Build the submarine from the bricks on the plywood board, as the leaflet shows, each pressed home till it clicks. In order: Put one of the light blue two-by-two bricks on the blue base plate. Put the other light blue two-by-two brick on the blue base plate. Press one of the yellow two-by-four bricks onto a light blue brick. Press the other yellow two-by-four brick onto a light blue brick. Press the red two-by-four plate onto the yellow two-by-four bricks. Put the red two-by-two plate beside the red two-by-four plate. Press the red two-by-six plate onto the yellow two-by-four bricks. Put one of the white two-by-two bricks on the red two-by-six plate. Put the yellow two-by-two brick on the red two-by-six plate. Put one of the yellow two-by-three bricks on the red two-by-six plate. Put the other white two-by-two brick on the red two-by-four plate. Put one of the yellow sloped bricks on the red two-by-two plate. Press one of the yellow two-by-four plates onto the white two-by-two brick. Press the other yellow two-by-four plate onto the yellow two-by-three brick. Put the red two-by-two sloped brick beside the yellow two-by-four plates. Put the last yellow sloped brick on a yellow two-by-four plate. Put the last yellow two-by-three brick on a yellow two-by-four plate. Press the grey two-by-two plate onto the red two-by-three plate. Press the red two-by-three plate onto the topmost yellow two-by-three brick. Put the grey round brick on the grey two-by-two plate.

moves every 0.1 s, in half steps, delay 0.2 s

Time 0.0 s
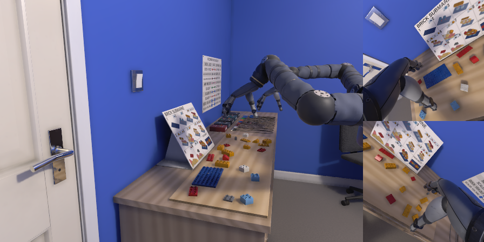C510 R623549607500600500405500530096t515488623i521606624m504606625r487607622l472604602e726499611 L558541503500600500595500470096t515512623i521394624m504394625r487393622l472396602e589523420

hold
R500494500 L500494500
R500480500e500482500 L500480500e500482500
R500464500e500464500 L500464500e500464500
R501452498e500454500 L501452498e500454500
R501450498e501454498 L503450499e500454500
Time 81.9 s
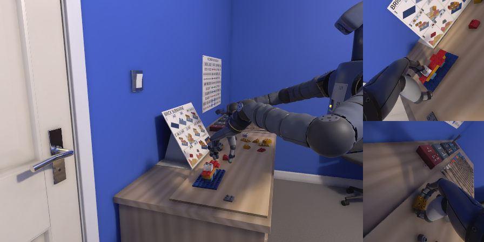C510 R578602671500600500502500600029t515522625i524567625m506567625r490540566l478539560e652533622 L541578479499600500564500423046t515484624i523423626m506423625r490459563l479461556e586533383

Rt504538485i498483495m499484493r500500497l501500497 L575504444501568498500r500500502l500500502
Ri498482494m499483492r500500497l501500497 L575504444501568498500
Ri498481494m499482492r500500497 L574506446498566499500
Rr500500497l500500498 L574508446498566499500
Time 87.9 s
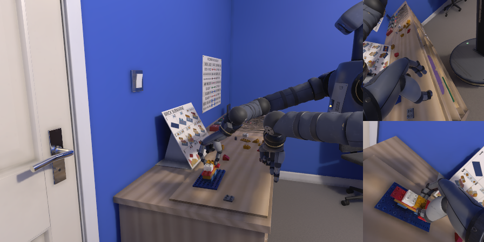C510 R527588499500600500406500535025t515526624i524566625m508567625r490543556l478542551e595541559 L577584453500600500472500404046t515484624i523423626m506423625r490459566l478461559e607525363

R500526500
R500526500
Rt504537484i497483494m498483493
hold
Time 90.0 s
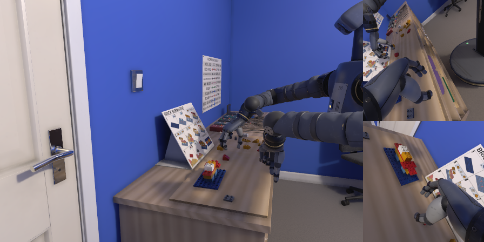C510 R561584544500600501407500462052t515513624i524580625m507580625r490541565l478540558e638530618 L577584453500600500472500404046t515484624i523423626m506423625r490459566l478461559e607525363

R562504585498444499500
R562504585498446499500
R564506588498446499500 L500500500
R569506593500440500500
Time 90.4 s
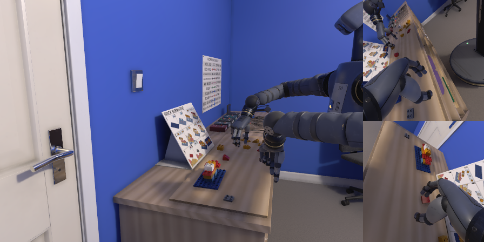C510 R576585563500600501432501427051t515514624i524580625m507580625r490541566l479539559e658522625 L577584453500600500472500404046t515484624i523423626m506423625r490459566l478461559e607526363

R573506597500436500500
R577506602498434499500
R578506605499432497500
R579508607501430498500
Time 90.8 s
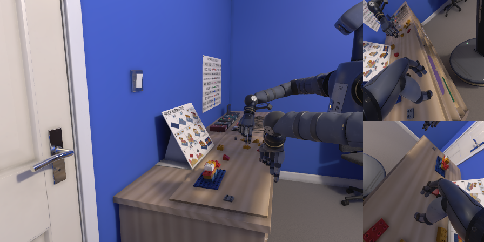C510 R592587583499600501470500404051t515514624i524580625m507580625r490541566l479539559e671519627 L577584453500600500472500404046t515484624i523423626m506423625r490459566l478461559e607526363

R579508607501430498500
R581506608499432497500
R580506606499434497500
R580512606501448498500
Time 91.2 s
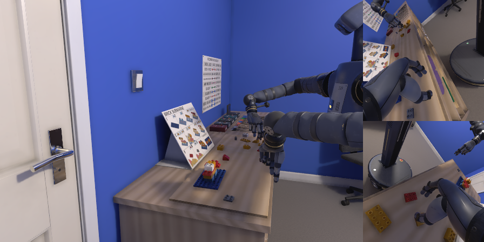C510 R609588606499600500521500402051t515514624i524580625m507580625r490541566l479539559e675518626 L577584453500600500472500404046t515484624i523423626m506423625r490459566l478461559e607526363

R577516602501468498500
R560524579501484498500
R541532551
R520524526
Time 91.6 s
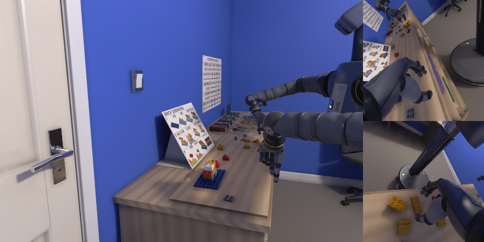C510 R626590628499600499551500414051t515514624i524580625m507580625r490541566l479539559e679517626 L577584453500600500472500404046t515484624i523423626m506423625r490459566l478461559e607526363

R506510510
hold
hold
R497504494
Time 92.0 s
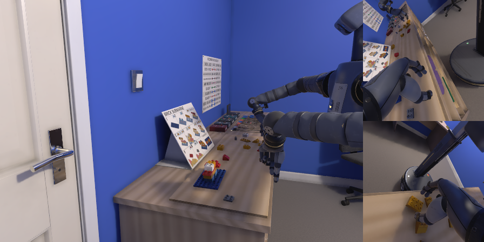C510 R629595633500600500552500415051t515514624i524580625m507580625r490541566l479539559e679517626 L577584453500600500472500404046t515484624i523423626m506423625r490459566l478461559e607526363

R493510492500502500500
R495520493
R499530497
R500528500
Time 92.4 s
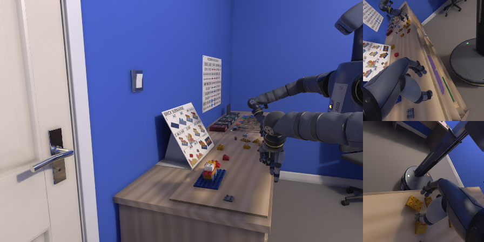C510 R628596632500600500552500414051t515514624i524580625m507580625r490541566l479539559e678518626 L577584453500600500472500404046t515484624i523423626m506423625r490459566l478461559e607526363

R500520500
R500512500
hold
hold
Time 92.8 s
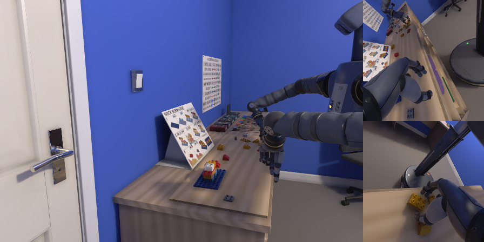C510 R628601631500600500552500414051t515514624i524580625m507580625r490541566l479539559e677519626 L577584453500600500472500404046t515484624i523423626m506423625r490459566l478461559e607526363

hold
Rt500505500i500495500m500495500
hold
hold
Rt500504500i500496500m500496500
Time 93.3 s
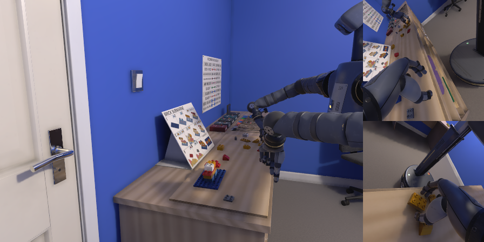C510 R628602631500600500552500414044t515517624i524576625m507577625r490541566l479539559e677519626 L577584453500600500472500404046t515484624i523423626m506423625r490459566l478461559e607526363

Rt500504500i500496500m500496500
Ri500496500m500496500
Rt500504500i500496500m500496500
Rt500504500i500496500m500496500
Rt500504500i500496500m500496500
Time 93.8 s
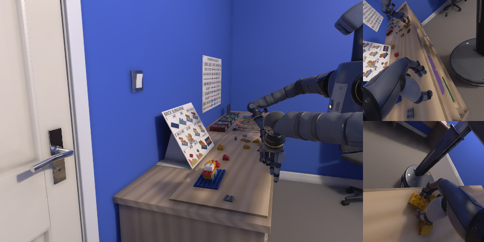C510 R628602631500600500552500414035t515521624i524571625m507571625r490541566l479539559e677519626 L577584453500600500472500404046t515484624i523423626m506423625r490459566l478461559e607526363

Rt500504500i500496500m500496500
Rt500501500i500501500m499500500
Rt501515497i499494499m499494498r500500499l500500499
Rt503529490i498487496m499488495r500500497l500500497
Rt504538484i498481494m500482492l501500497
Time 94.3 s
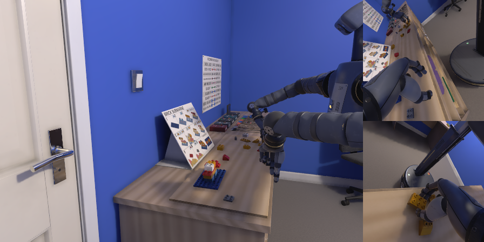C510 R628602631500600500552500414029t515525625i524568625m506568625r490541566l479539559e677519626 L577584453500600500472500404046t515484624i523423626m506423625r490459566l478461559e607526363

Rr500500497
Rt504536484i498479493m499480492r500500497l501501497
hold
Rr500500497
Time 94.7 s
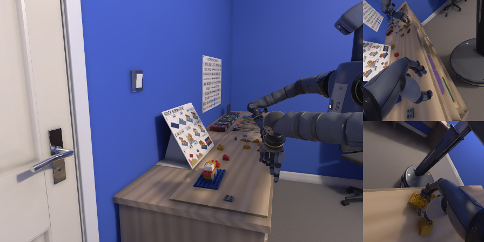C510 R628602631500600500552500414025t515528624i524568625m507568625r490541562l479539556e677519626 L577584453500600500472500404046t515484624i523423626m506423625r490459566l478461559e607526363

Rr500500497l500500498
R496486495
R490462485i497480493r500501497l500500498
R474450464500502500500
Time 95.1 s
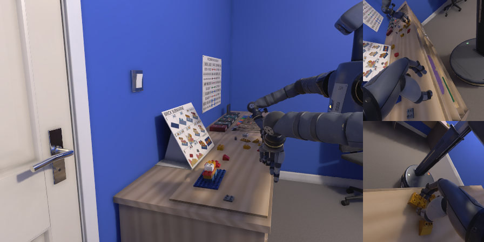C510 R628601631500600500552500414025t515527624i524567625m506567625r490541559l479540553e677519626 L577584453500600500472500404046t515484624i523423626m506423625r490459566l478461559e607526363

R451456431500506500500e489492503
R433468408501520498500r499501499l500501499
R428480401500540500500
R429488399500554500500
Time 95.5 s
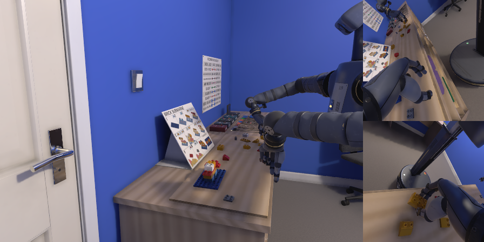C510 R618591618500600501546500411025t515527624i524567625m506567625r490542557l479540552e675517626 L577584453500600500472500404046t515484624i523423626m506423625r490459566l478461559e607525363

R429488399500558500500
R427488398499558502500
R427488398499558502500
R426488400499558502500
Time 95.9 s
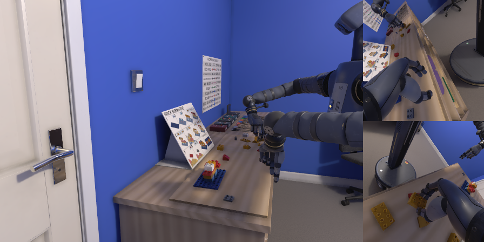C510 R603589596501600501506501400025t515527624i524567625m506567625r490542557l478541551e671519626 L577584453500600500472500404046t515484624i523423626m506423625r490459566l478461559e607526363

R426490400499560502500e462504498
R427490398498560504500
R427488398500558504500
R428488401499556502500
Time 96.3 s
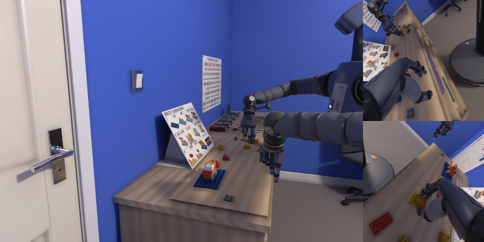C510 R587586574501600501463501407025t515527624i524567625m506567625r490542557l478541551e663521626 L577584453500600500472500404046t515484624i523423626m506423625r490459566l478461559e607526363

R429488403499556502500
R431490404501556503500
R430490402501556503500
R426488400501558503500
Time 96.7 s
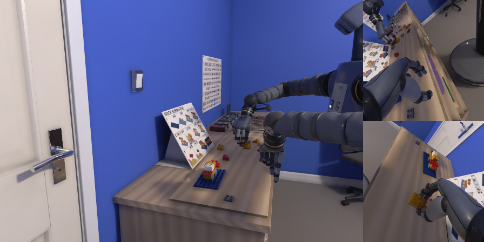C510 R572584553501600501429502430025t515527624i524567625m506567625r490542557l478541551e646524622 L577584453500600500472500404046t515484624i523423626m506423625r490459566l478461559e607526363

R423488398501558503500
R424490396501558503500
R425490397501560503500
R425488397501560503500
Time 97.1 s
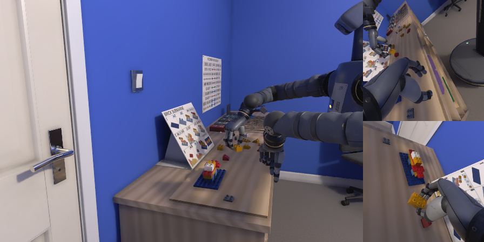C510 R556581530501600501406501465025t515527624i524567625m506567625r490542557l478541551e621531608 L577584453500600500472500404046t515484624i523423626m506423625r490459566l478461559e607526363

R425488397501560503500
R425488397501558503500e411506356
R427490398502558501500e426496345
R426492400502550501500e444494341
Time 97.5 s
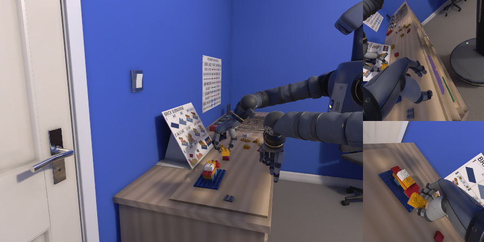C510 R540579508501600500400501509025t515527624i524567625m506567625r490542557l478541551e599534580 L577584453500600500472500404046t515484624i523423626m506423625r490459566l478461559e607526363

R429498399502530501500e461478355
R438508413501512503500e478480380
R457522441e492494417
R476530469e500506453
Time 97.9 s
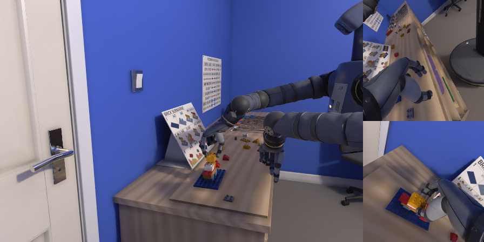C510 R525578487501600501405501532025t515527624i524567625m506567625r490542557l478541551e590531549 L577584453500600500472500404046t515484624i523423626m506423625r490459566l478461559e607526363

R490520490e502510479
hold
R500502500
Rt503536485i497479493r500501499l500501500
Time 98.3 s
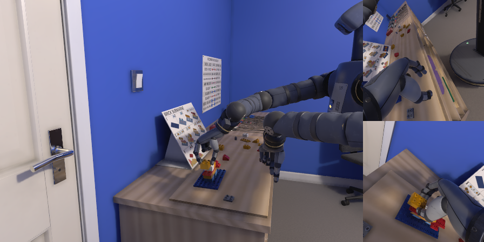C510 R522582483500600501405500533025t515527624i524567625m506567625r490542557l478541551e590532542 L577584453500600500472500404046t515484624i523423626m506423625r490459566l478461559e607525363

R502504501
R506508501498498499500
R507514504
R505522503
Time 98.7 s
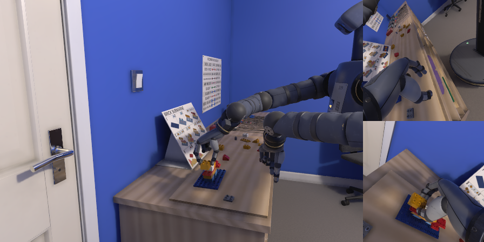C510 R522583483500600500405500532025t514527624i524567625m506567625r490543556l478542551e591532543 L577584453500600500472500404046t515484624i523423626m506423625r490459566l478461559e607525363

R502526501
R499520502
R501512503
R503506506
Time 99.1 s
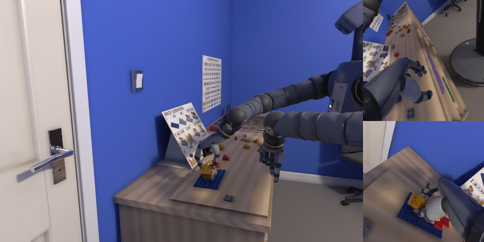C510 R523588483500600500405500532025t514527624i524567625m506567625r490543556l478542551e591535543 L577584453500600500472500404046t515484624i523423626m506423625r490459566l478461559e607525363

R504506509
R506506506
hold
R496506503
